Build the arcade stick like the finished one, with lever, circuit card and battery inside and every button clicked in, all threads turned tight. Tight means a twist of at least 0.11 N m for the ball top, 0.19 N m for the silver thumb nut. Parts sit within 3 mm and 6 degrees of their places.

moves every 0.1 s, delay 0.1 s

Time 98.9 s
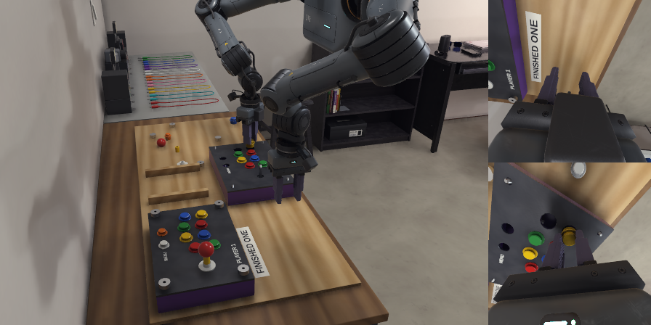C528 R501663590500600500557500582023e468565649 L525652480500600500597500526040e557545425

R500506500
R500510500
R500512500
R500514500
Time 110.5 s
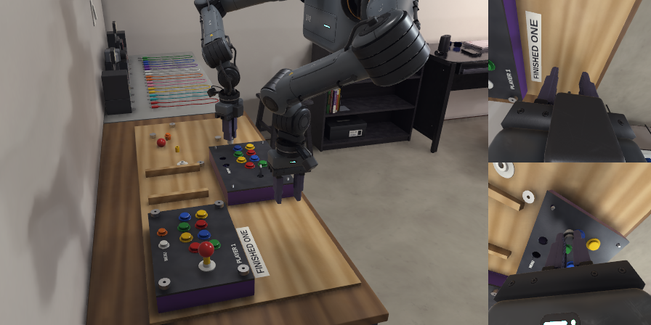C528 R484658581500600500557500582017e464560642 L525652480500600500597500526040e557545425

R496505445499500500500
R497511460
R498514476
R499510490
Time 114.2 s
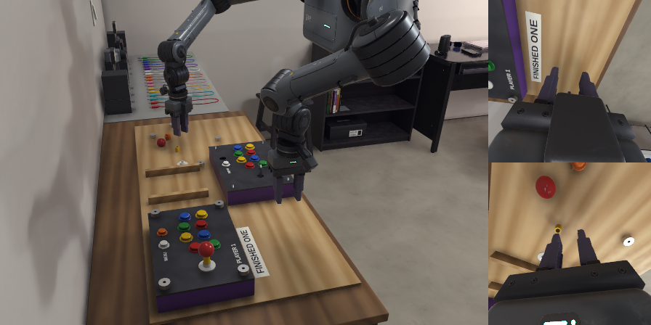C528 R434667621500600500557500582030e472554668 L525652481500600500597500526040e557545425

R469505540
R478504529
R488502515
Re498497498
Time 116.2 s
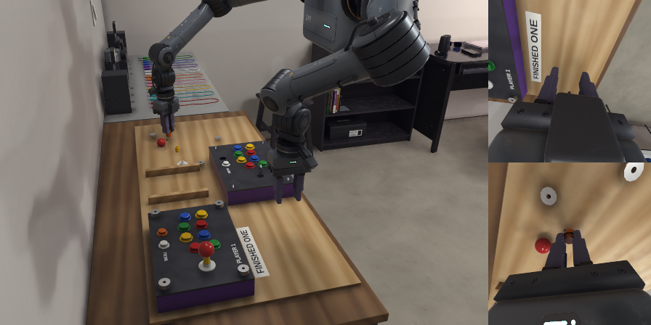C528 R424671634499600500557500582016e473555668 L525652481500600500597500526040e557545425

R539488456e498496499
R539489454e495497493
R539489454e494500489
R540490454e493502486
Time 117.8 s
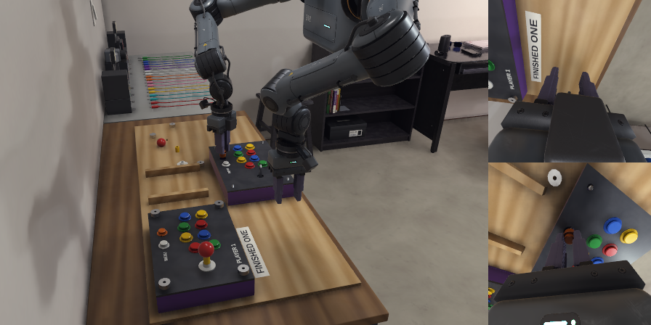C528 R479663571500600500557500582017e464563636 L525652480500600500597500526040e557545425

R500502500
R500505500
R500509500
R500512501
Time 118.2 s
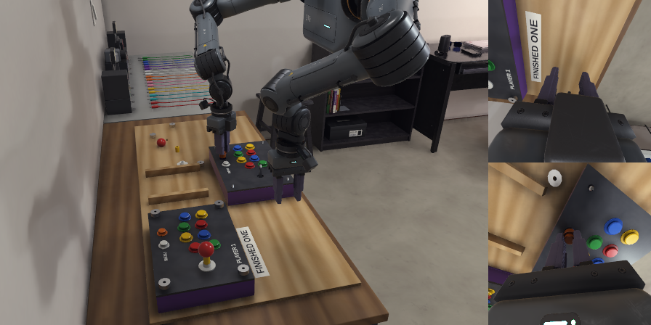C528 R479665571500600500557500582017e465564636 L525652480500600500597500526040e557545425

R500515501
R500516501
R500511500
hold
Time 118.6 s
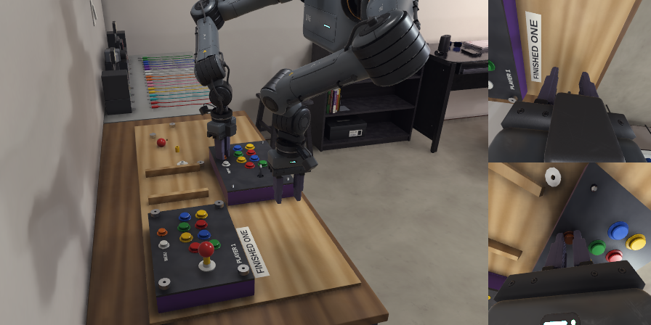C528 R479668571500600500557500582017e465566635 L525652481500600500597500526040e557545425

hold
hold
R500505500
R500501500500500500510
R500500500500500500508
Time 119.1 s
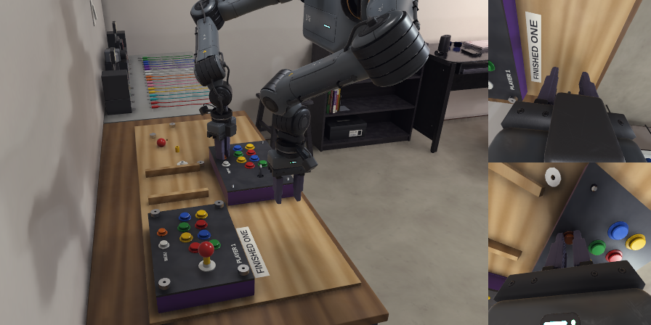C528 R479668571500600500557500582017e465566635 L525652481500600500597500526040e557545425

hold
hold
hold
R500500500
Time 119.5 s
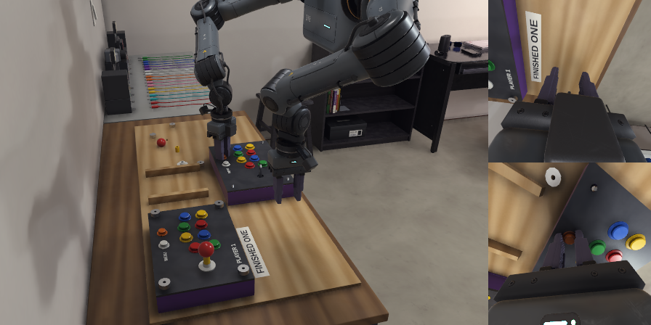C528 R479668571500600500557500582025e465566635 L525652480500600500597500526040e557545425

R499498501
R496487502500503500500
R491478505500508500500
R478485511500522500500
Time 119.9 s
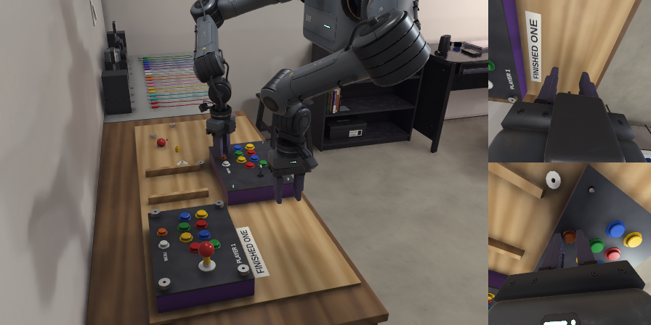C528 R477663572500600500561500579025e465563638 L525652480500600500597500526040e557545425

R467498518500536500500
R462507522500542500500e504501520
R464513520500540500508
R476520513500524500500
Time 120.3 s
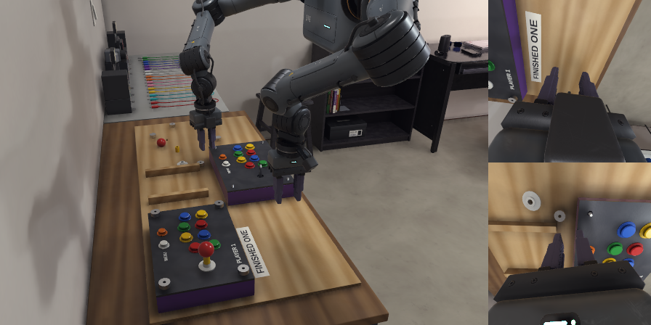C528 R461665580500600500595500532025e466564646 L525652481500600500597500526040e557546425

R490523506500508500500
R498516501
hold
hold
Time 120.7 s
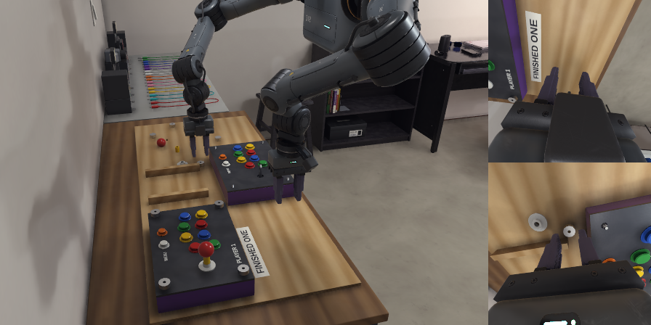C528 R459671582500600500597500525033e467567646 L525652480500600500597500526040e557546425

hold
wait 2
R500511500500499500500
R500521499500498500500
R501523499
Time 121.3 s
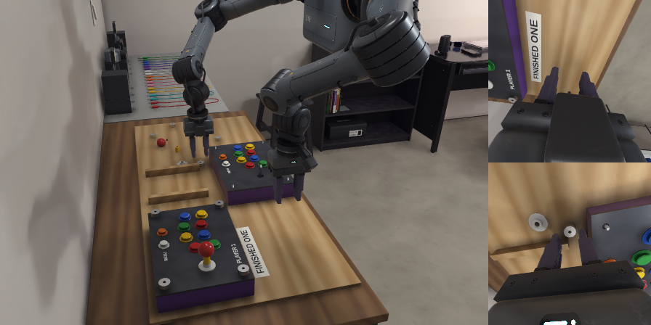C528 R459675582500600500596500526033e468569645 L525652481500600500597500526040e557546425

R500518500500499500486
R500510500
R500503500
hold
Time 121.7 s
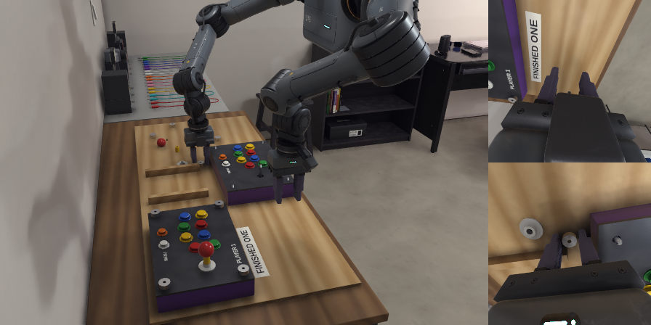C528 R459681582500600500596500528033e469572643 L525652480500600500597500526040e557546425

hold
hold
R500498500
R500485500500500500494
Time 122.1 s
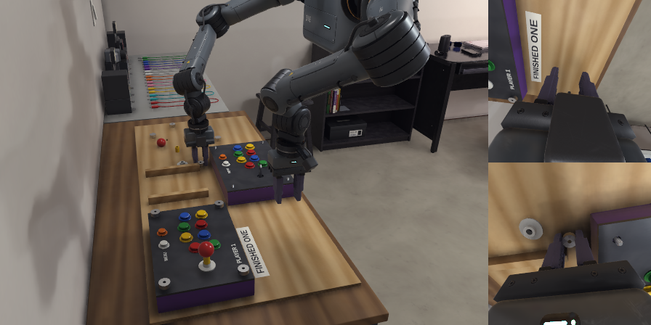C528 R459681582500600500596500528023e469572643 L525652480500600500597500526040e557546425

R500471498e495484505
R504464489e493483498
R512465477e492486488
R520474463500501500500
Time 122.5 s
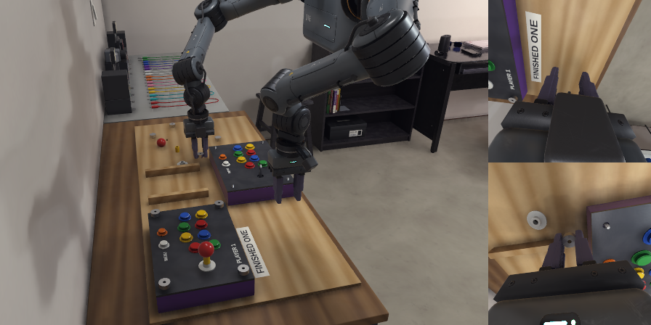C528 R460668578500600500596500527023e466565643 L525652481500600500597500526040e557545425

R524483452
R528490447e495496447
R528491446e496489443
R526491446e500487441
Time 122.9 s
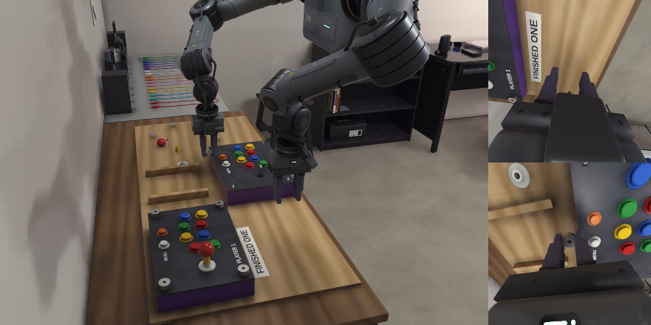C528 R471661557500600500596500527023e464563621 L525652480500600500597500526040e557545425

R527492447e506491443
R528491447500501500500e511490443
R526493450e515491445
R520500461e515498460
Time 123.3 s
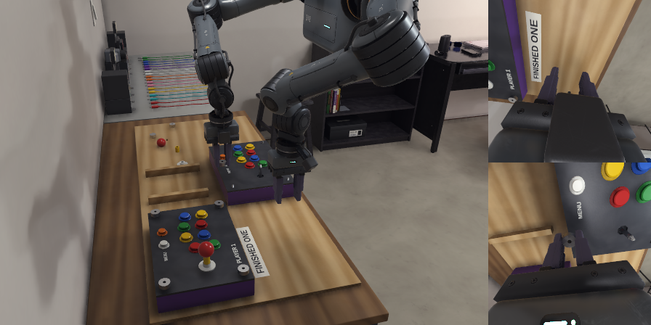C528 R483657534500600500597500526023e469559596 L525652480500600500597500526040e557545425

R513507476
R506506489
hold
R500500500
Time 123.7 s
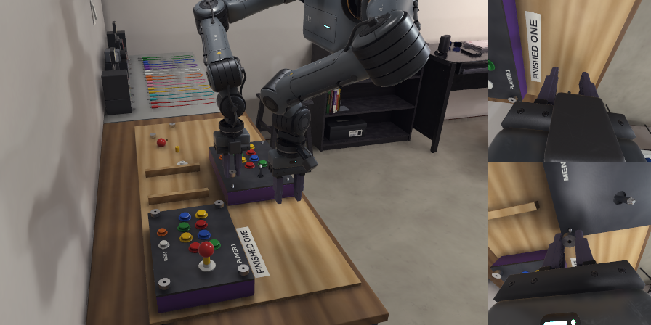C528 R488659524500600500597500526023e472560589 L525652480500600500597500526040e557545425

hold
hold
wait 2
R500508499
R501515499
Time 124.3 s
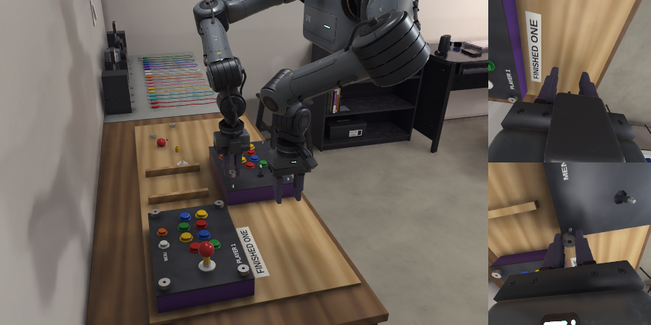C528 R488659524500600500597500526023e472561589 L525652480500600500597500526040e557545425

R501515499
R500512500
R500510500
R500507500
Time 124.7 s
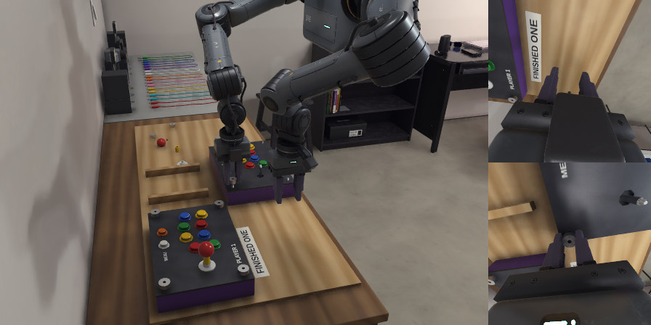C528 R489666524500600500597500526023e474564588 L525652480500600500597500526040e557545425

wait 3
R500500500500500500510
R500500500500500500509
hold
hold
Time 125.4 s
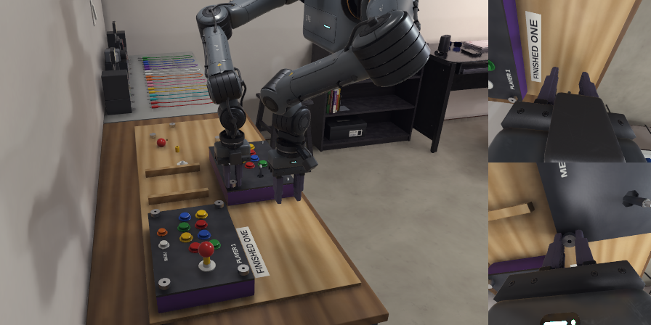C528 R489667524500600500597500526022e474565588 L525652481500600500597500526040e557545425

hold
hold
R499493504
R498480511
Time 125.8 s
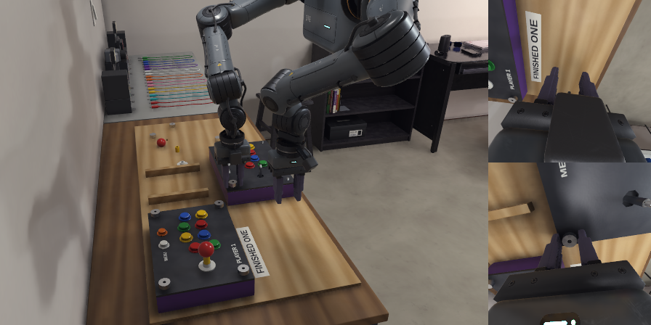C528 R489667524500600500597500526032e474564589 L525652480500600500597500526040e557545425

R495478526
R492489547e479489543
R490498562e480493555
R489501565e484494559
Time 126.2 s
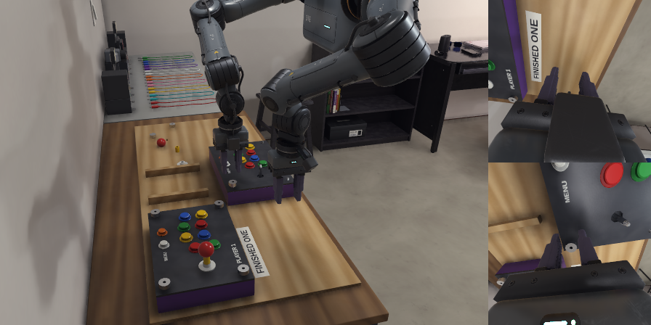C528 R486660540500600500597501526032e465560607 L525652480500600500597500526040e557545425

R490502564500500500505e489494560
R490503564e494493561
R490503565
R489502565
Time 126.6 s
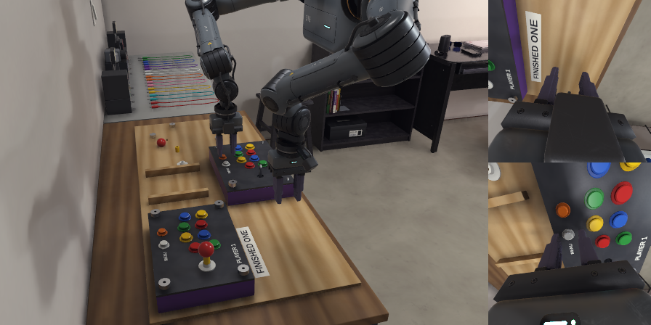C528 R481661568499600500597501526033e462557634 L525652480500600500597500526040e557545425

R489504564
R489507564e515490559
R490510563
R489512563
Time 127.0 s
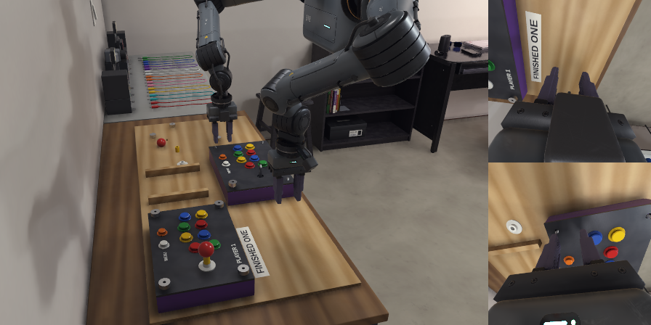C528 R476663597500600500597501526037e469553662 L525652480500600500597500526040e557545425

R490514563
R490515562
R491513555e532501539
R493509544e526500528
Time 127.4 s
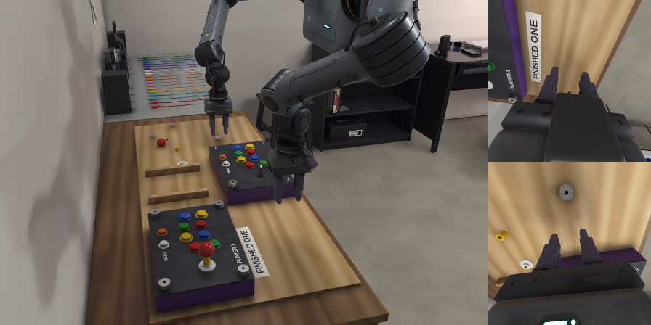C528 R472669625500600500597500526037e483552683 L525652481500600500597500526040e557546425

R496506528
hold
R499501501
hold
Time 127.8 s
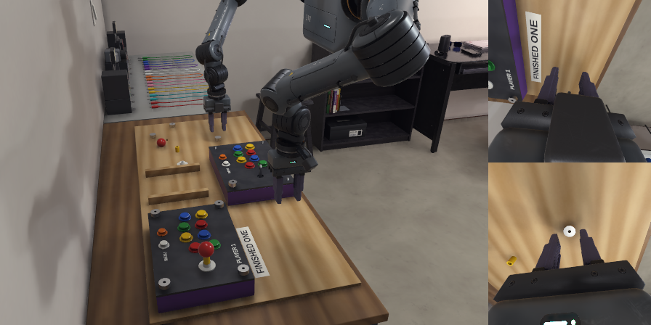C528 R470671634500600500597500526037e487551687 L525652480500600500597500526040e557545425

hold
R500511500501503500500
R500521500500506500500
R501522500500505499500
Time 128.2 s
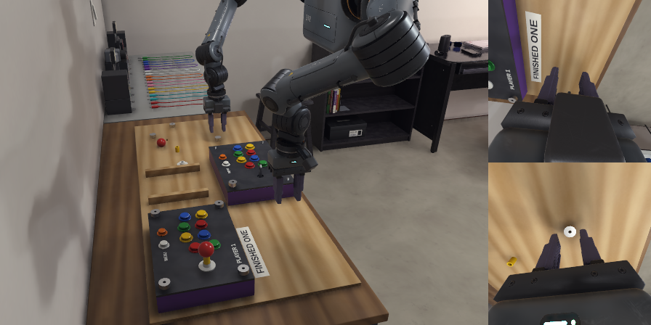C528 R470675634500600500597500523037e486554686 L525652481500600500597500526040e557545425

R500518501500502500482
R499510499
R500503500
hold
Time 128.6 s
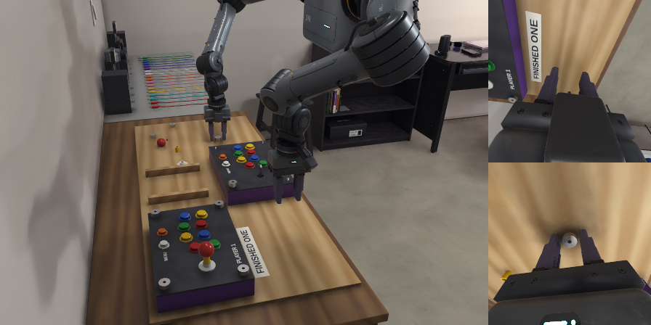C528 R470681634500600500598500520037e485557684 L525652480500600500597500526040e557545425

hold
hold
R501498498
R505488492
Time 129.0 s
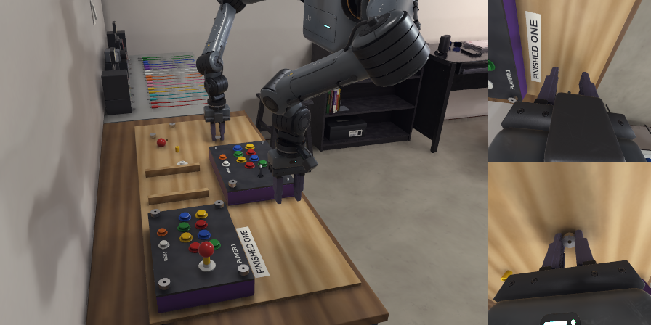C528 R470681634500600500598500520023e485557684 L525652480500600500597500526040e557545425

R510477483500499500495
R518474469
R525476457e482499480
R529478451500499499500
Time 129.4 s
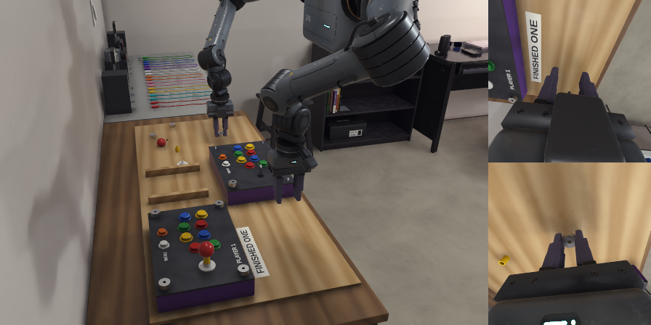C528 R476672624500600500598500520023e481555681 L525652481500600500597500526040e557545425

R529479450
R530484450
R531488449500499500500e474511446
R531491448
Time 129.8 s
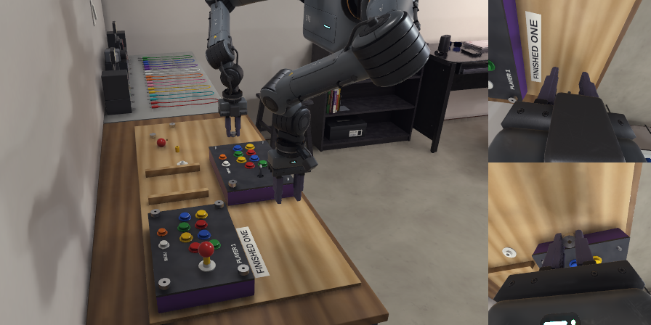C528 R490663602500600500598500522023e470559661 L525652481500600500597500526040e557545425

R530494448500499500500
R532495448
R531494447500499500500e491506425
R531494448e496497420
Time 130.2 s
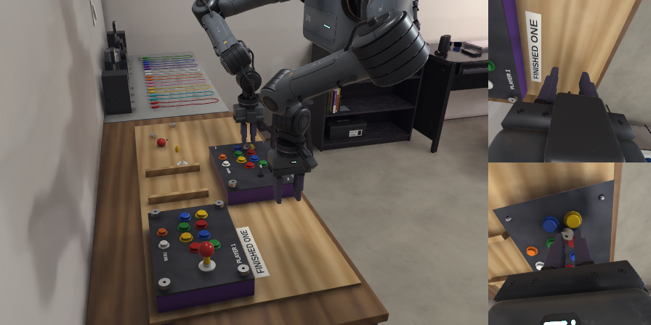C528 R504660579500600500597500523018e464564631 L525652480500600500597500526040e557545425

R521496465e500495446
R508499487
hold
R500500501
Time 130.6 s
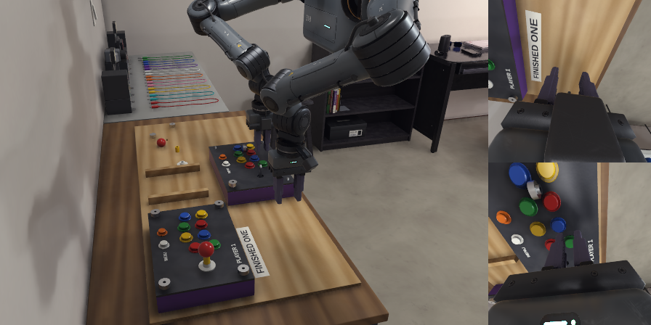C528 R511659567500600500597500524018e464563617 L525652481500600500597500526040e557545425

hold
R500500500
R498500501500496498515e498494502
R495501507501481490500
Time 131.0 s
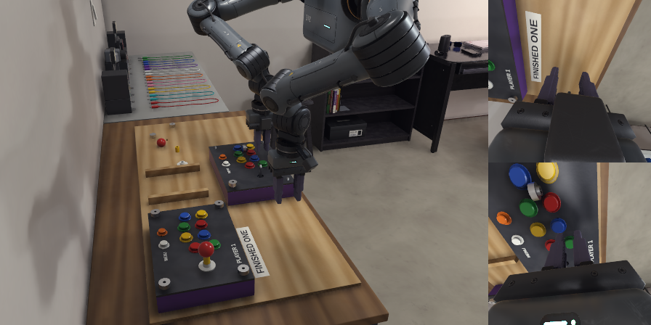C528 R511659567500600500597500525018e464562617 L525652480500600500597500526040e557545425

R491501514501466483500e493483526
R489500516498460479500
R489499515495460478500
R490499516492461477500
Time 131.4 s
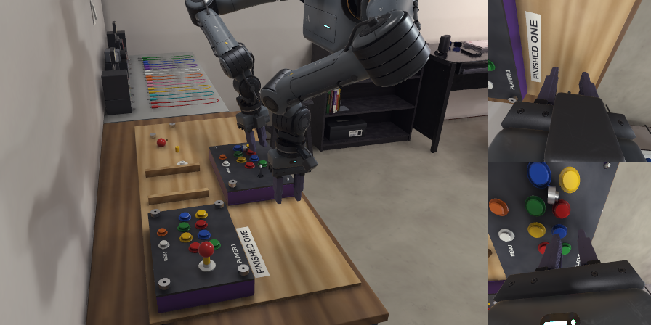C528 R507659572525597505570478568033e462556628 L525652481500600500597500526040e557545425

R489499516490461476500
R489498516486462476500e498491498
R490498515483465475500
R490498515482468475500
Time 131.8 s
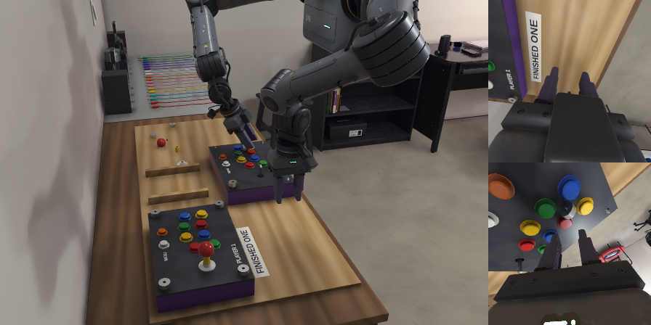C528 R502659579553584512512479597033e461553628 L525652480500600500597500526040e557545425

R490498513482473478500
R494498507489484487500
hold
Re501503502
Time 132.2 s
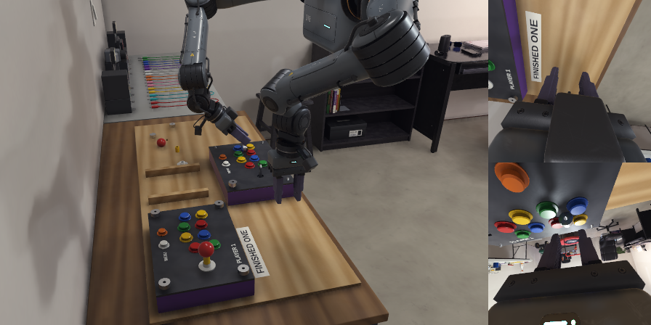C528 R499658584569570516478500597033e461553623 L525652480500600500597500526040e557545425

hold
hold
hold
hold
R500506500
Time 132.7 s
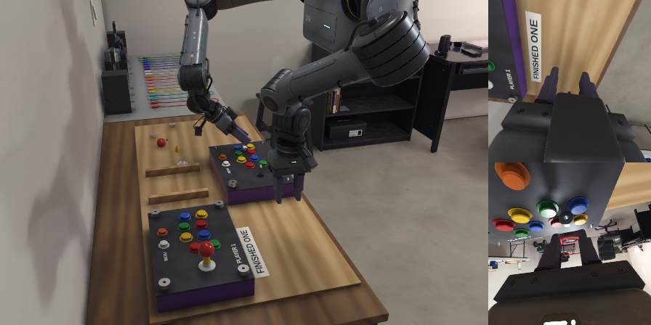C528 R499658584569571516477500597033e461554624 L525652480500600500597500526040e557545425

R500511500
R501513500499500500500
R500511500e502511499
R499509500e502512499
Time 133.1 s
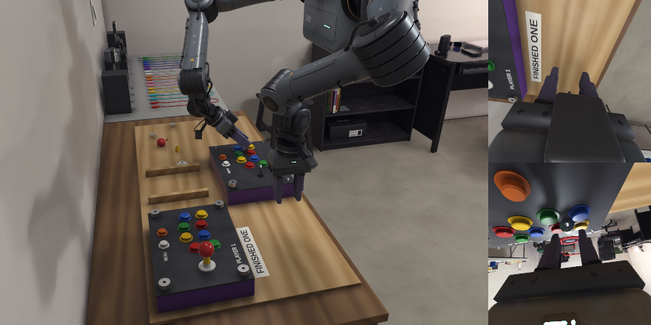C528 R499663584569571516477500597033e462557623 L525652480500600500597500526040e557545425

R500507500500500500485e502510499
R500504500e501506499
hold
hold
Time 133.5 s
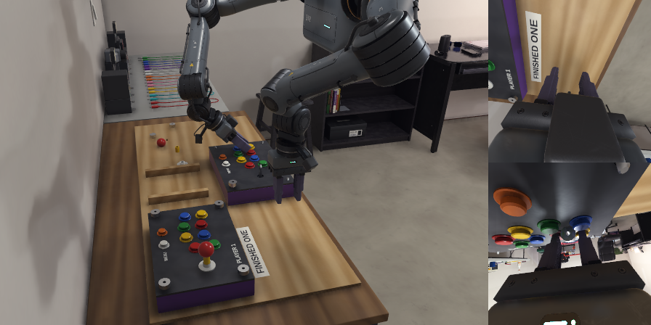C528 R499665584569571516477500597023e463560623 L525652480500600500597500526040e557545425

R500498500
R500489500
R499480500500500501494
R493479498499500506500
